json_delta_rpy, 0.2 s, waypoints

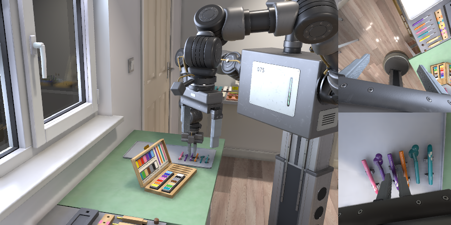R 109 -506 34, 0 0 -100, -70 72 0, 15. L 598 178 457, 0 0 -100, 0 -100 0, 110. Base. Camera 1089 809 756, -51 -81 -29, -85 53 2

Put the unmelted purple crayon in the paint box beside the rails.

{"right": {"position": {"x": 0.7, "y": 0.6, "z": -9.2}}, "left": {"position": {"x": 0.4, "y": -0.3, "z": -0.1}}, "base": {"forward": 0.0, "left": -0.1, "turn_left": 0.0}}
